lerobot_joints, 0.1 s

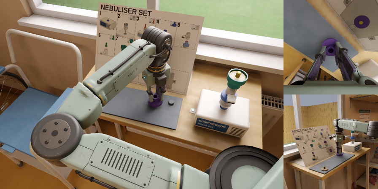R joints -40 97 81 118 -100 -95 114, 623 -143 50, 0 0 -100, -22 -97 0, 23. Torso joints 616. Camera 251 179 647, 53 -37 -77, -61 -79 -4
{"j1.pos": -39.8, "j2.pos": 96.8, "j3.pos": 81.3, "j4.pos": 118.3, "j5.pos": -100.1, "j6.pos": -94.5, "j7.pos": 113.5, "grip.pos": 19, "t1.pos": 616.2}

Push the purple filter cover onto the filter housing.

{"j1.pos": -38.8, "j2.pos": 99.5, "j3.pos": 77.1, "j4.pos": 118.1, "j5.pos": -104.5, "j6.pos": -97.0, "j7.pos": 111.7, "grip.pos": 0, "t1.pos": 616.7}
